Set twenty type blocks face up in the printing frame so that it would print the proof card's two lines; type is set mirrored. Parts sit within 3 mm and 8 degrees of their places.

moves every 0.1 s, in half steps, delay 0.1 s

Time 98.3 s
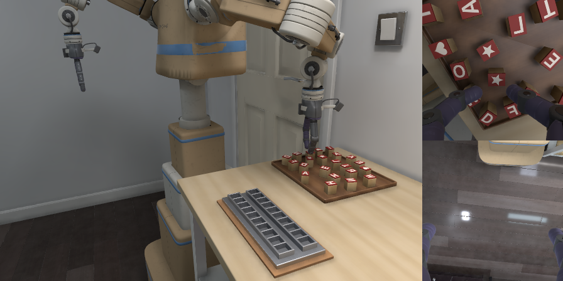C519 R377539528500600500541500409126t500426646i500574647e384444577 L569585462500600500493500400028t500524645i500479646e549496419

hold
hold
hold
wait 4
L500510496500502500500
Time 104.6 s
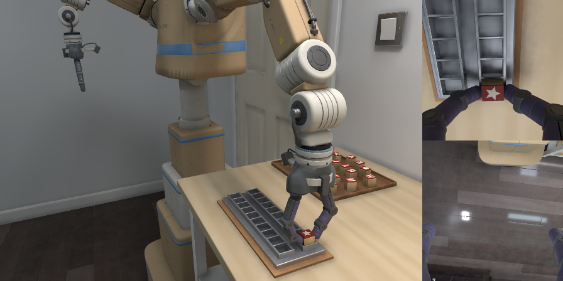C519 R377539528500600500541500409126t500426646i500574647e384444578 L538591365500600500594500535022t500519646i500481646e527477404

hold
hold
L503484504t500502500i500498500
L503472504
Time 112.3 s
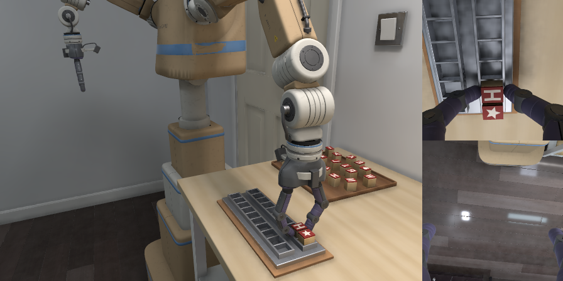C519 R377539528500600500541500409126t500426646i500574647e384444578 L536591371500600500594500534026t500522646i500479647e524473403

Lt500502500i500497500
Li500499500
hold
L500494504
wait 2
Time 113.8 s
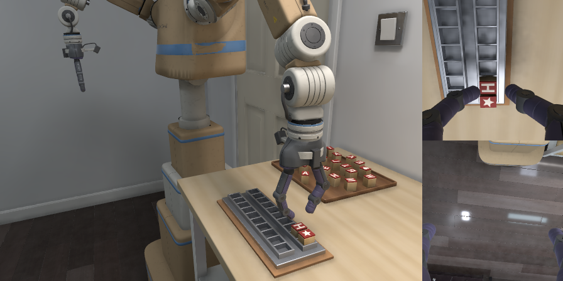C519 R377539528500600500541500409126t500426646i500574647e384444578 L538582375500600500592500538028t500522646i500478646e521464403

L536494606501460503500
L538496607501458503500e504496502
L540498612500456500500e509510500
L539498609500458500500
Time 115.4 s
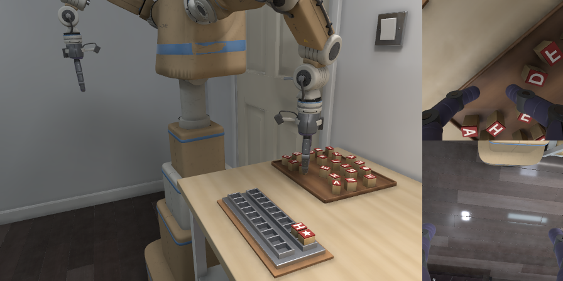C519 R377539528500600500541500409126t500426646i500574647e384444577 L558587435500600500535500594029t500523646i500478646e534477407

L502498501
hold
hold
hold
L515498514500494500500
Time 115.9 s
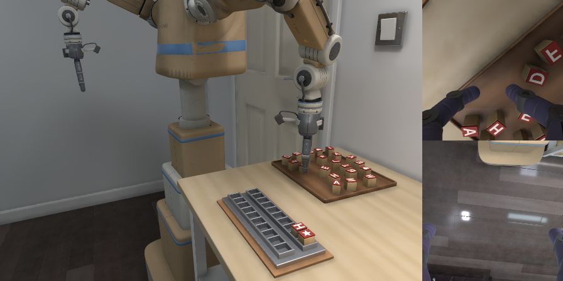C519 R377539528500600500541500409126t500426646i500574647e384444577 L559587434500600500535500594029t500523646i500478646e534477407

L532498530500486500500
L556498553500476500500
L573498568500470500500
L586498582500464500500
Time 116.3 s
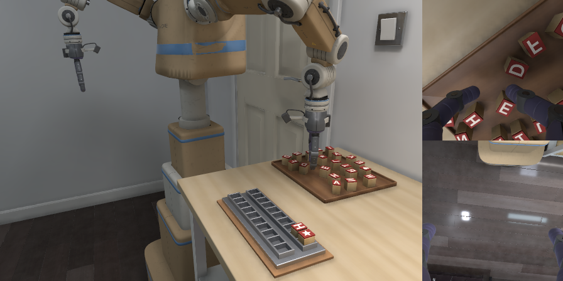C519 R377539528500600500541500409126t500426646i500574647e384444578 L567587442500600501523499597029t500523646i500478646e538482409

L588498583498464499500
L586498582498464499500
L581498579500466500500e568534577
L563496561500472500500e553512563
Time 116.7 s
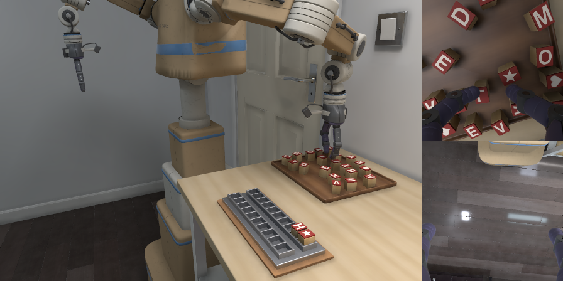C519 R377539528500600500541500409126t500426646i500574647e384444577 L585587458500600501497499600029t500523646i500478646e551495421

L544496542498482499500e537502546
L520498522498492499500e518498522
L507498508
hold
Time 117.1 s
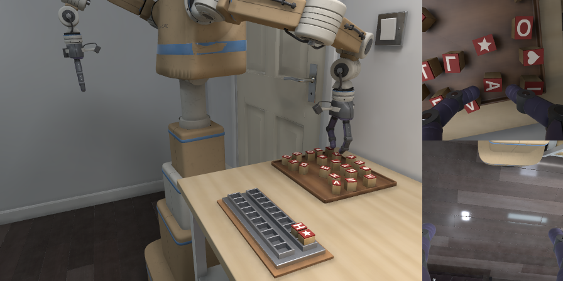C519 R377539528500600500541500409126t500426646i500574647e384444577 L592587466499600500486500599029t500523646i500478646e560497431

hold
L501510503
L501522503
L501526503
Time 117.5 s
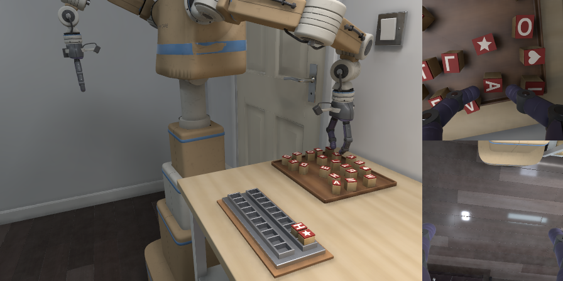C519 R377539528500600500542500409126t500426646i500574647e384444577 L593589466500600500486500599029t500523646i500478646e560497431

L499524502t500496501i500504501
L500516500
L502506501t500496500i500504500
L501500503t500497499i500504499
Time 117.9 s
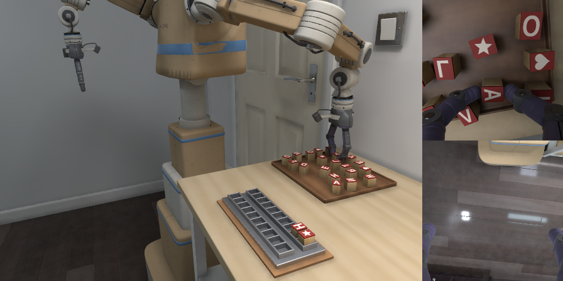C519 R377539528500600500541500409126t500426646i500574647e384444577 L593593465500600500486500599023t500520646i500480647e560499433

Lt500493497i500511496
Lt500489496i500516494
Li500516494
L501494503
L501480503
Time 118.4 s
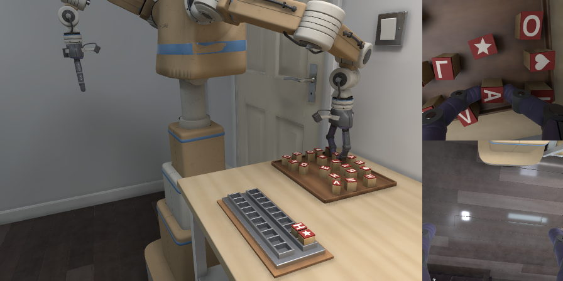C519 R377539528500600500541500409126t500426646i500574647e384444577 L592593466500600500486500599019t500518645i500482646e560499433

L502464501
L502450501i500514495
L498446499e500468487
L494454486500506500500e495464479
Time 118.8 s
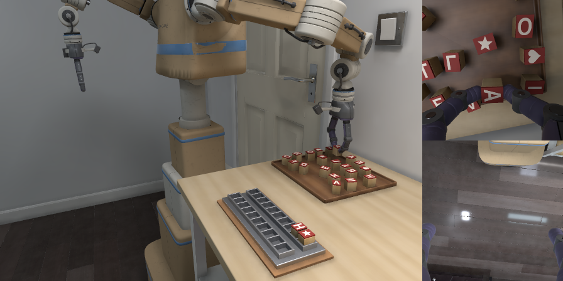C519 R377539528500600500541500409126t500426646i500574647e384444577 L593586465500600500486500599019t500518645i500482646e560496431

L485468468500514500500e481468466
L472482441499526502500e463474450
L461488417499534502500e447472437
L451494401500540500500
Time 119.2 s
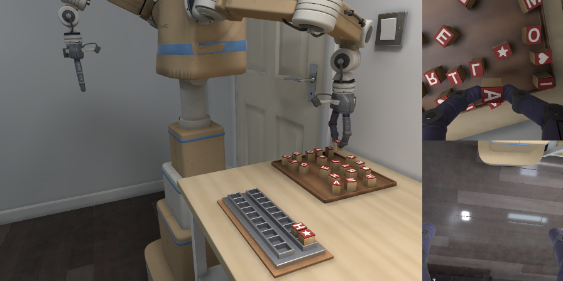C519 R377539528500600500541500409126t500426646i500574647e384444577 L588580456500600500499500600019t500518645i500482646e556490424

L449496398500542500500
L446496399499544502500
L444496398499544502500
L443498401500544500500
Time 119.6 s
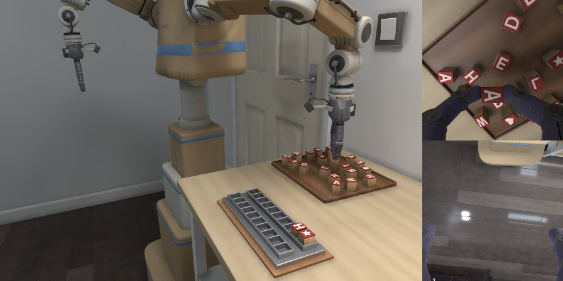C519 R377539528500600500541500409126t500426646i500574647e384444577 L577580434500600500530500595019t500518645i500482646e541483411

L440498402500544500500
L436496400500544500500e436452476
L434496404500542500500
L433496407500542500500
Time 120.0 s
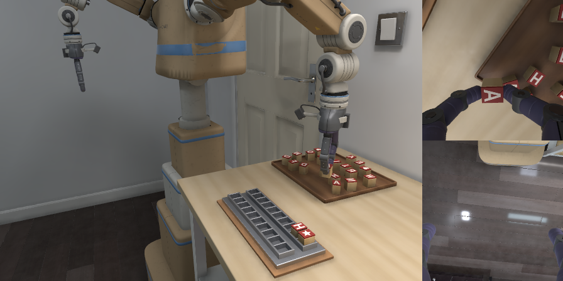C519 R377539528500600500541500409126t500426646i500574647e384444578 L564580413500600500559500581019t500518645i500482646e527474404

L432498409500544500500
L428500407498544499500
L428502412498542499500
L428504416500542500500
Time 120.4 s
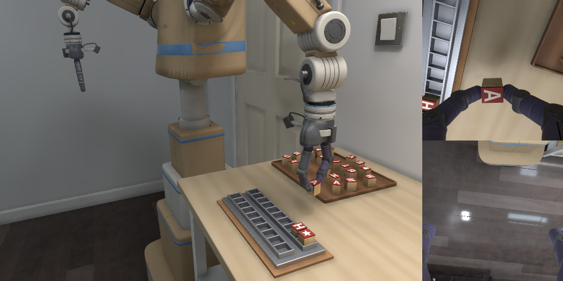C519 R377539528500600500541500409126t500426646i500574647e384444578 L549580393500600500581500558019t500518645i500482646e516467402

L433508424499538502500
L445508441499530502500
L464504461498520499500
L481500484498510499500
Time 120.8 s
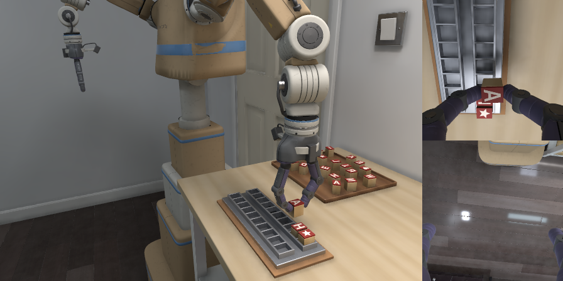C519 R377539528500600500541500409126t500426646i500574647e384444578 L536582378500600500593500537019t500518645i500482646e511467401

hold
L501496503
hold
L503498504
L502506505
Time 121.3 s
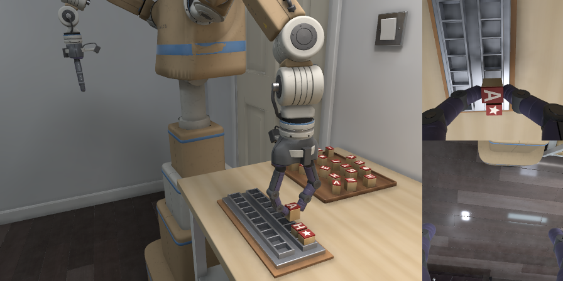C519 R377539528500600500541500409126t500426646i500574647e384444578 L534583376500600500594500534019t500518645i500482646e510467401

L502516505
L503520504
L503522504
L501520503
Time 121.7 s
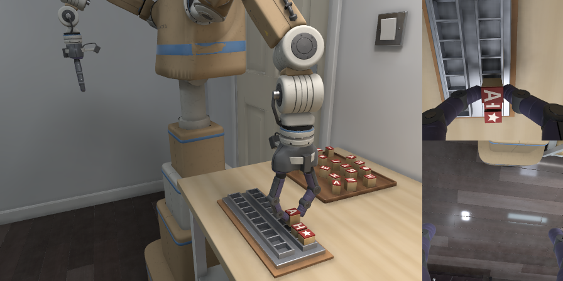C519 R377539528500600500541500409126t500426646i500574647e384444578 L535587377500600500594500534019t500518645i500482646e511469401

L501516503t500494498i500510497
L501510503t500498499i500504499
L501506503t500501500i500499500
Lt500503500i500497500
